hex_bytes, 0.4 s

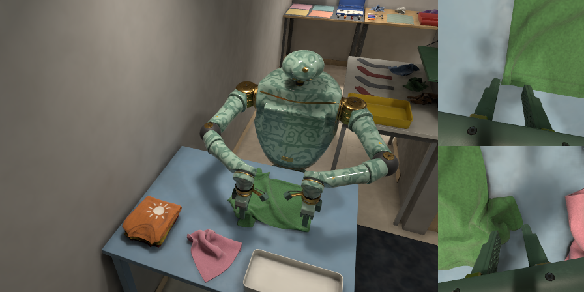R 84 998 883, 1 100 2, -31 2 -95, 32. L 327 1003 845, 1 100 3, 32 -3 95, 33. Base. Camera 1072, -1 60 80, 100 2 0

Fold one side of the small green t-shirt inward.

82683595B85E800755BE681F7F295D7C68017BBB3A800800800
